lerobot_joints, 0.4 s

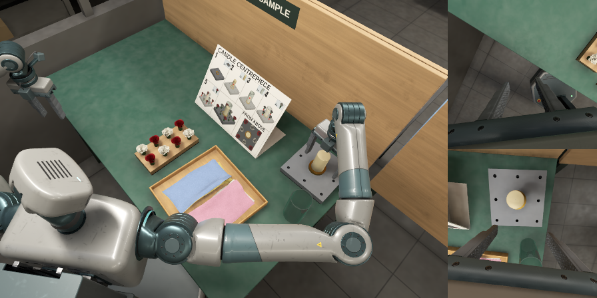R joints 126 88 -104 95 -87 111 -128, 428 -659 195, 0 0 -100, -70 -71 0, 116. L joints 109 60 -82 120 -69 106 -117, 468 325 239, -1 0 -100, -1 -100 0, 61. Torso joints 593. Base. Camera -130 -382 1078, 54 7 -84, 14 -99 1
{"right_j1.pos": 125.8, "right_j2.pos": 88.2, "right_j3.pos": -104.2, "right_j4.pos": 95.2, "right_j5.pos": -87.1, "right_j6.pos": 111.3, "right_j7.pos": -127.8, "right_grip.pos": 91, "left_j1.pos": 109.2, "left_j2.pos": 60.5, "left_j3.pos": -81.9, "left_j4.pos": 119.7, "left_j5.pos": -68.7, "left_j6.pos": 106.5, "left_j7.pos": -117.4, "left_grip.pos": 48, "t1.pos": 593.4, "forward.pos": 0.0, "left.pos": 0.0, "turn_left.pos": 0.0}

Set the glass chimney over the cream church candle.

{"right_j1.pos": 126.6, "right_j2.pos": 91.9, "right_j3.pos": -101.8, "right_j4.pos": 101.4, "right_j5.pos": -85.8, "right_j6.pos": 114.8, "right_j7.pos": -124.0, "right_grip.pos": 91, "left_j1.pos": 109.2, "left_j2.pos": 60.5, "left_j3.pos": -81.9, "left_j4.pos": 119.7, "left_j5.pos": -68.7, "left_j6.pos": 106.5, "left_j7.pos": -117.4, "left_grip.pos": 48, "t1.pos": 593.4, "forward.pos": 0.0, "left.pos": 0.0, "turn_left.pos": 0.0}
